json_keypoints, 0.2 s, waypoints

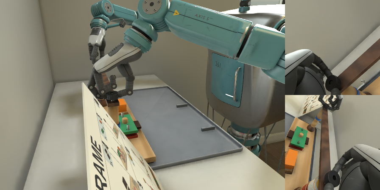R 653 -106 201, 0 -1 -100, 49 87 -1, 14, tips 17 27 107, 17 66 108, 6 45 63. L 651 236 191, 0 1 -100, -100 -1 0, 13, tips 16 -27 107, 17 -65 108, 7 -45 63. Base. Camera 708 698 384, -26 -89 -37, -96 28 -1
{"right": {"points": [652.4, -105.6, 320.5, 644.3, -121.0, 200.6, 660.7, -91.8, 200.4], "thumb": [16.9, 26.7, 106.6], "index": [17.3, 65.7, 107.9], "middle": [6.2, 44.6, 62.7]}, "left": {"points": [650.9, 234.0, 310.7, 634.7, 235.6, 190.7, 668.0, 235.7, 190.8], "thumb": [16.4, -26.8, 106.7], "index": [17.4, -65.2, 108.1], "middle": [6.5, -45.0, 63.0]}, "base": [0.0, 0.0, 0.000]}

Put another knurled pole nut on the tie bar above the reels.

{"right": {"points": [652.6, -106.1, 314.5, 647.9, -115.6, 194.5, 657.7, -98.2, 194.4], "thumb": [17.1, 32.9, 104.1], "index": [18.5, 57.3, 104.4], "middle": [6.3, 44.2, 62.9]}, "left": {"points": [651.1, 234.1, 310.2, 641.5, 235.7, 190.2, 661.5, 235.8, 190.3], "thumb": [16.4, -32.2, 104.0], "index": [18.5, -56.7, 104.4], "middle": [6.5, -45.0, 62.9]}, "base": [0.0, 0.2, 0.000]}
